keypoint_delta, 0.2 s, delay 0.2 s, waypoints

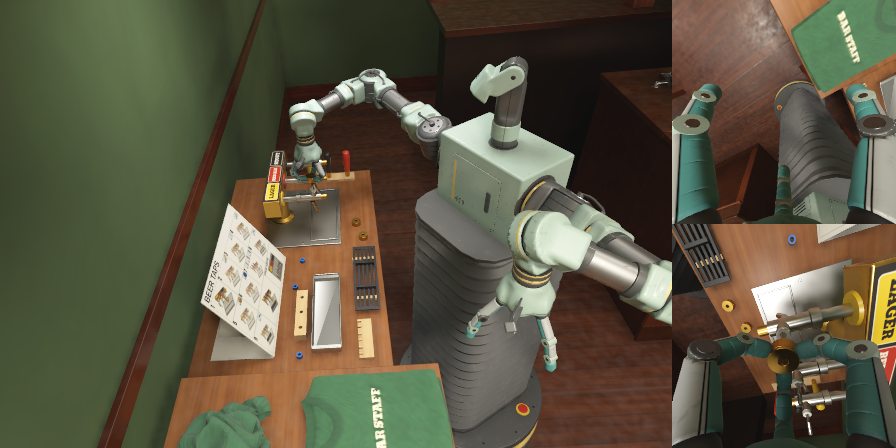R -163 948 1362, 0 100 0, -72 0 70, 27, tips 0 -23 132, 18 12 132, -18 10 131. L 273 753 547, 0 100 0, -100 0 3, 142, tips 0 82 147, 71 -41 147, -71 -41 147. Base. Camera 1204, -5 65 76, 100 8 0

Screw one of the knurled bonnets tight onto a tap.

R501533500489501510509501490t500508496i491492494m507496495 L500500500500500500500500498 B500500500
